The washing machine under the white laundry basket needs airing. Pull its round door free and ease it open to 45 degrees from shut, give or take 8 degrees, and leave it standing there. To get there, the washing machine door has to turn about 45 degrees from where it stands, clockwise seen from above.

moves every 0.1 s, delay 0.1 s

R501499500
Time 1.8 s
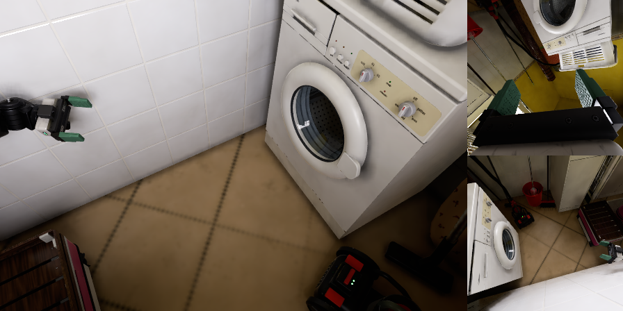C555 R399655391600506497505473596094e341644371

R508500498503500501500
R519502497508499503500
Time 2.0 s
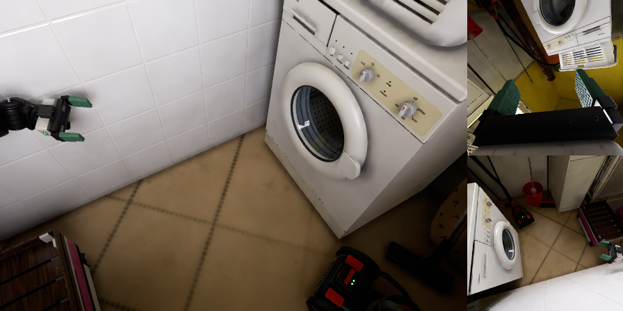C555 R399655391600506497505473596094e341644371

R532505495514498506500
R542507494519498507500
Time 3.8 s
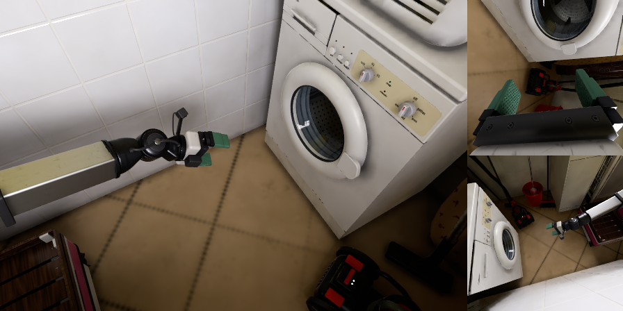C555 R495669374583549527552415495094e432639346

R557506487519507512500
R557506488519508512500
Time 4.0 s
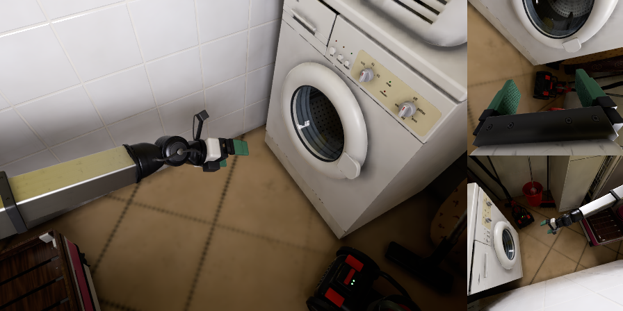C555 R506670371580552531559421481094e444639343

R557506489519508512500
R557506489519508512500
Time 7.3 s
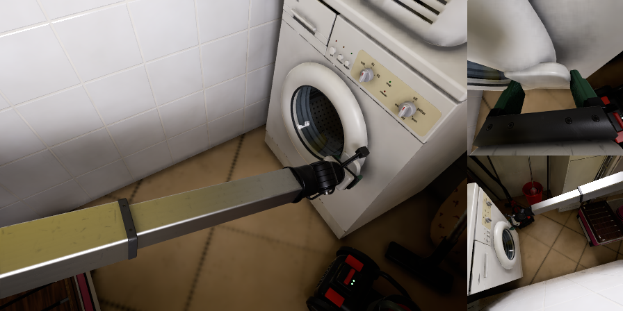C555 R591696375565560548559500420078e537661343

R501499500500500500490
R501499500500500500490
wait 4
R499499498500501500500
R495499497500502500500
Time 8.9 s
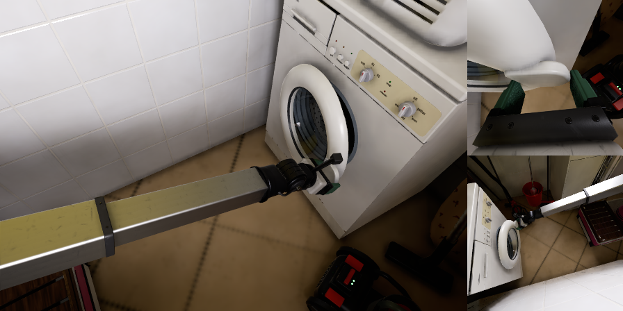C555 R572696369574559532540499408078e517660343

R454500493501512501500
R452500495501512502500
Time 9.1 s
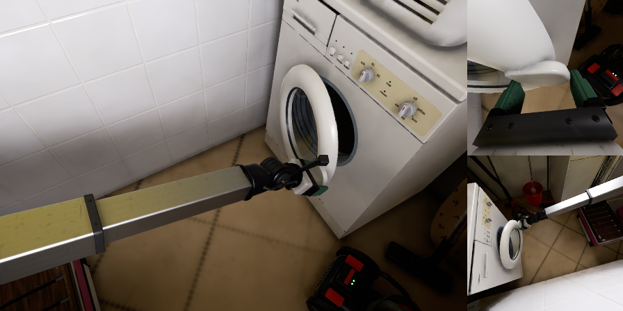C555 R564696367577559525531499405078e507660344

R451500497501512502500
R452500499501511502500
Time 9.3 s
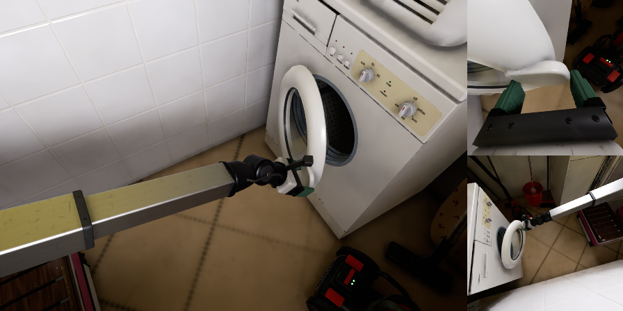C555 R554695366579559517521499402078e497660346

R453500502501511501500
R454500504501510501500
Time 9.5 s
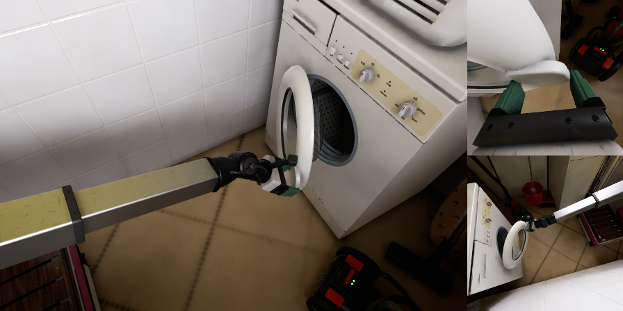C555 R545695366580559509511499401078e487660349

R456500506501509501500
R459500507501508502500
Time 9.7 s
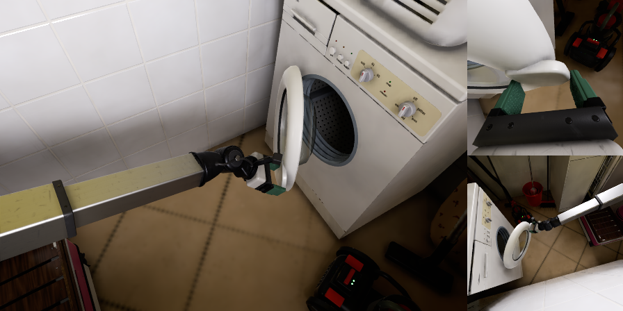C555 R535695367581558501502499400078e478660353

R464500508501507502500
R467500508502506501500
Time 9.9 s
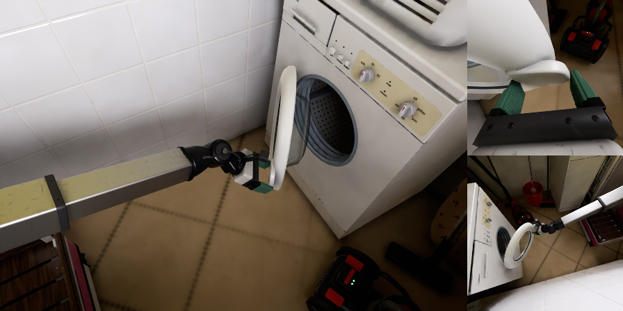C555 R528695368581559494494499400078e470659357

R473500507502505501500
R478500507502503501500
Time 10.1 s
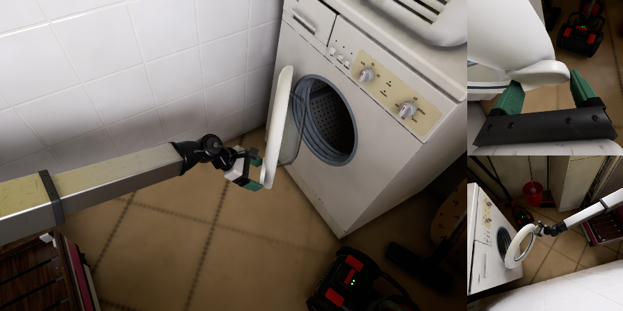C555 R521695370580559489487499401078e464659361

R484500505502501501500
R489500503502500501500
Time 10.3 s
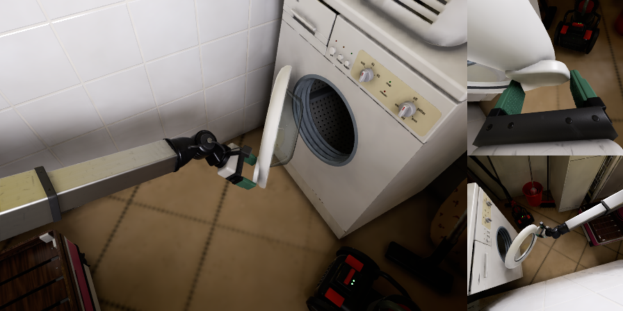C555 R517695371580559486483499401078e460659364

hold
hold
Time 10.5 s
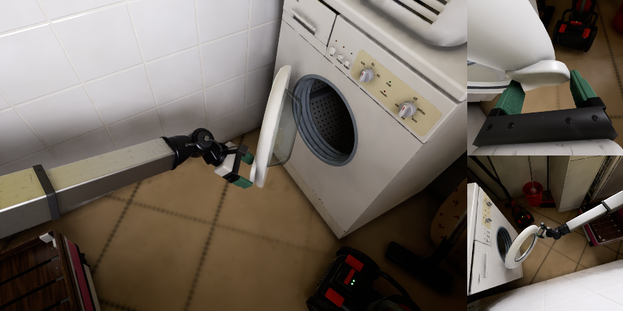C555 R516695372579559484481499402078e458659365

R499500500
hold
R498500500502497501516
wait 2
R499500500
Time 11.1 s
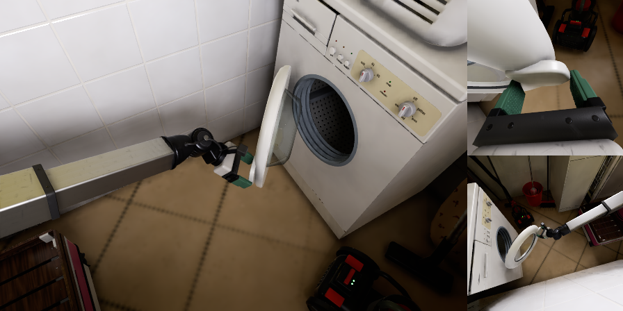C555 R516695372579559484481499402078e458659365

hold
hold
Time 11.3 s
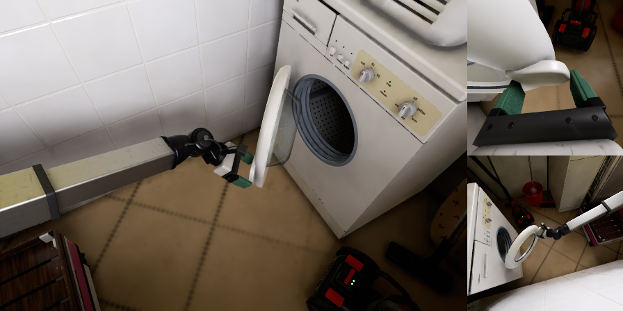C555 R515695372579559484481499402085e458659365

R499499501
R493494502
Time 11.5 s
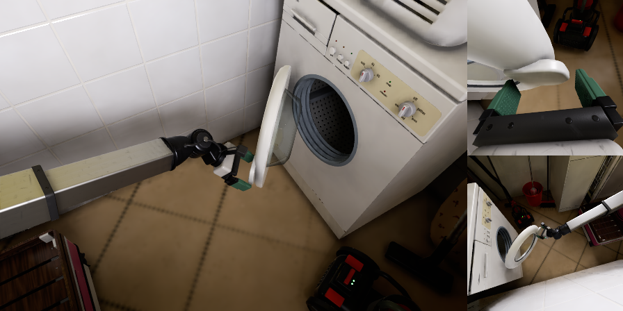C555 R515696372579559486483500401094e458659364

R485488504500499500500
R475480505
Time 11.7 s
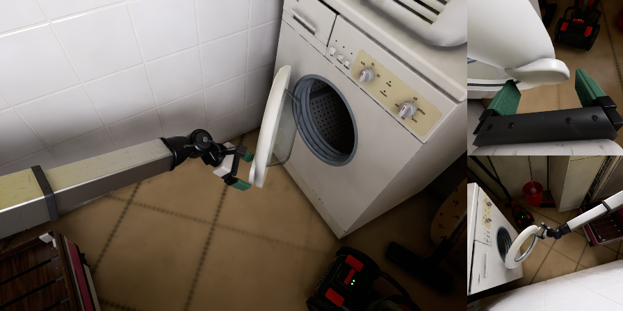C555 R514695372579560487484501401094e457658364

R468475507
R467474506
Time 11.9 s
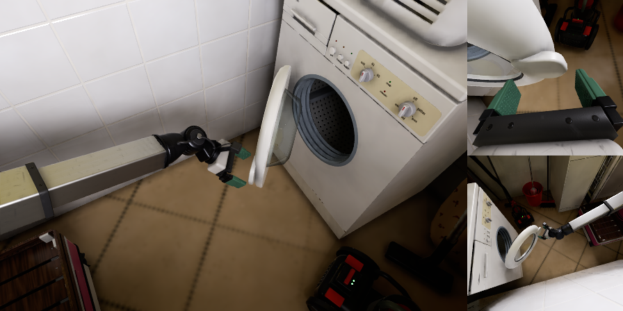C555 R510692373579559488484500401094e452655365

R470478506
R478483505
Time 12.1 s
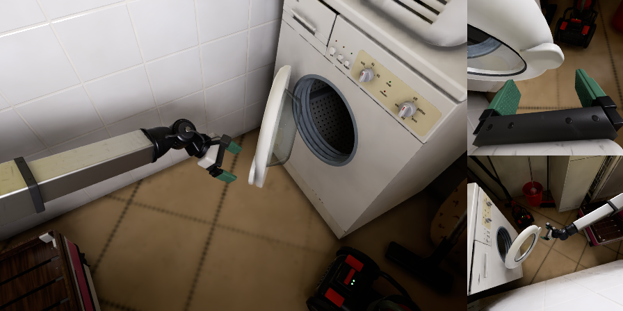C555 R503686374579559488484500401094e445650365

R485488503
R493493501
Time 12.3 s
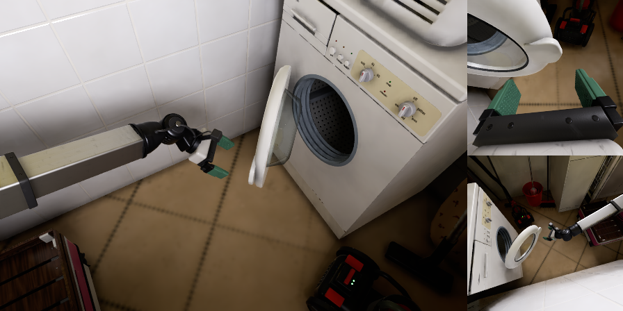C555 R497683376579559488484501401094e440647366

hold
hold
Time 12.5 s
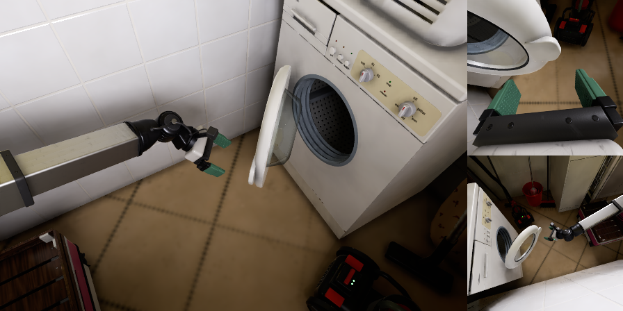C555 R495681376579559488484500401094e439645366

hold
hold
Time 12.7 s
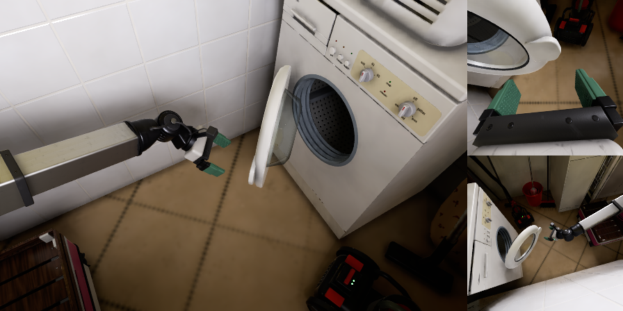C555 R495681376579559488484500401094e439645366

hold
hold
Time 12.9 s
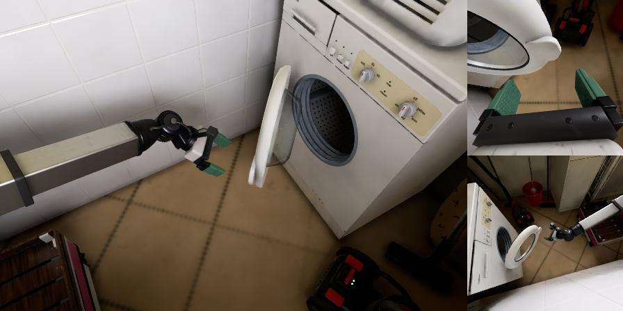C555 R495681376579559488484500401094e439645366

hold
hold
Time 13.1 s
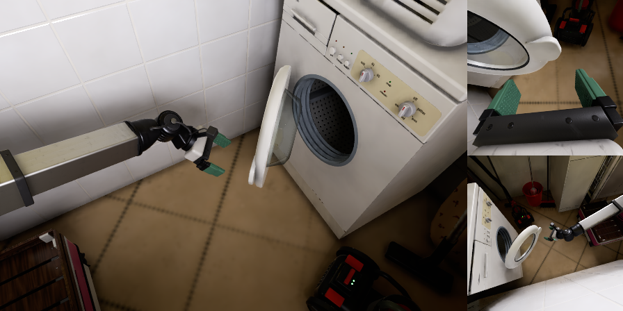C555 R496681376579559488484501401094e439645366

hold
hold
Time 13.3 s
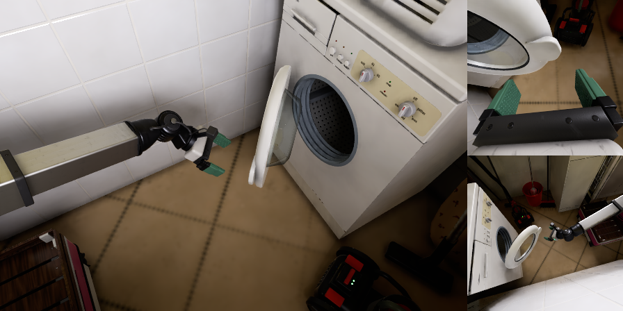C555 R496681376579559488484501401094e439645366

done
